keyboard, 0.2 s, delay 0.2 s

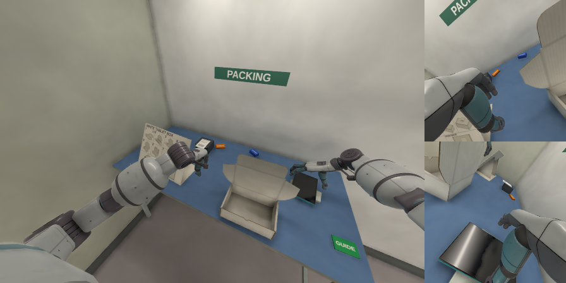R 564 677 552, -3 100 3, -82 -4 57, 119, tips 22 -28 143, 30 144 145, 6 145 145. L -56 563 547, 4 99 13, -29 14 -95, 60, tips 21 -18 153, 30 -98 155, 6 -98 154. Base. Head 17 36. Camera 1551, 0 58 82, 100 0 0

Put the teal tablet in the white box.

B 1 0 0.0
